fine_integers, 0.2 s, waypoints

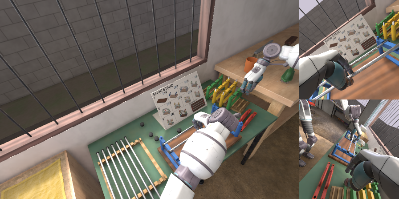R 590 -418 213, 1 0 -100, 8 100 0, 19, tips 22 38 153, 34 77 155, 9 78 155. L 568 0 161, 3 1 -100, -100 1 -3, 8, tips 21 -43 153, 33 -72 154, 9 -71 155. Base. Camera 211 444 918, 68 -30 -67, -51 -85 -13
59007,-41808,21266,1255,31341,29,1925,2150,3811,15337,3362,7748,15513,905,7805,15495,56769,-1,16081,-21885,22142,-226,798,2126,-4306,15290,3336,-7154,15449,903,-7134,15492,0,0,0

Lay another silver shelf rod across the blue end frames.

58984,-41784,21270,1256,31338,26,1914,2175,3854,15269,3359,7790,15471,908,7798,15498,56751,55,15415,-21860,22164,-248,0,2238,-5327,14983,3255,-6683,15266,810,-6562,15260,-3,12,-1
